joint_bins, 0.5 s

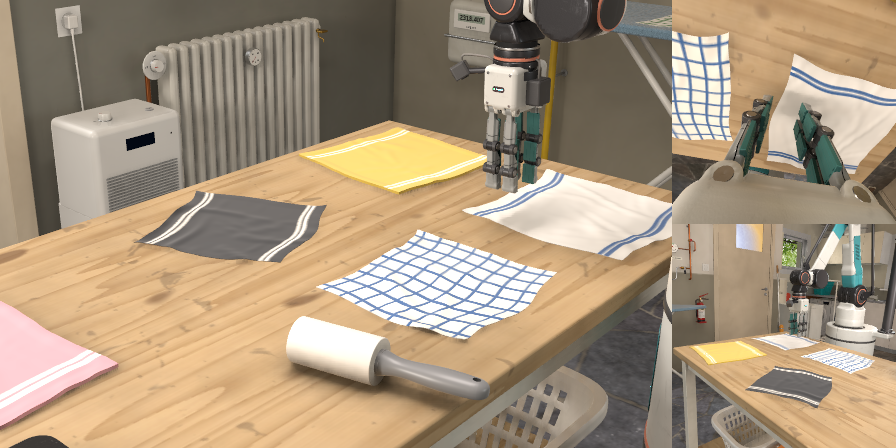R joints 6 14 148 0 92 -7, 425 -46 84, -4 0 -100, 1 -100 0, 40. Torso joints 103. Camera -269 1100 549, 62 -68 -38, -74 -67 0

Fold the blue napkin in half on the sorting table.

83 139 137 131 131 171 86 128
